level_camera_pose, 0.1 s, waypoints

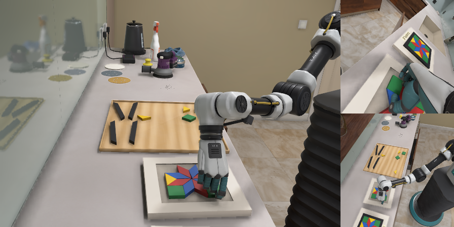R 149 518 738, -2 98 18, 11 18 -98, 30, tips 16 15 107, 16 78 108, 6 43 74, -10 40 66, -21 39 60. Base. Camera 548, 2 38 92, 100 -6 0
R537630434498598518511518402030t500500500i500500500m500500500r500500500l500500500 B500500500

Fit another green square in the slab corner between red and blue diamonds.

R537624434498598518512519402030t500500501
